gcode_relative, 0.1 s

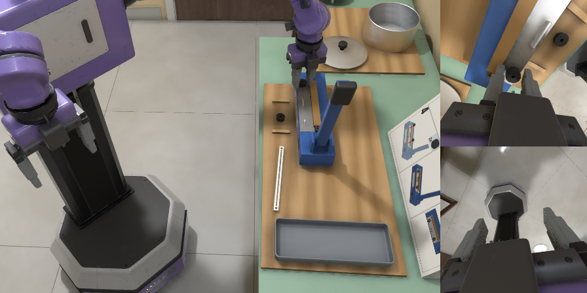R 395 -153 371, 0 0 -100, 0 -100 0, 94. L 366 535 88, 0 -1 -100, -46 -89 0, 31. Base. Camera 916 -249 957, -48 41 -78, 67 74 -3

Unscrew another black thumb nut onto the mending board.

T2 G91 G1 X0.0 Y0.0 Z0.0 A0.2 B-0.1 C-3.6 S0.0
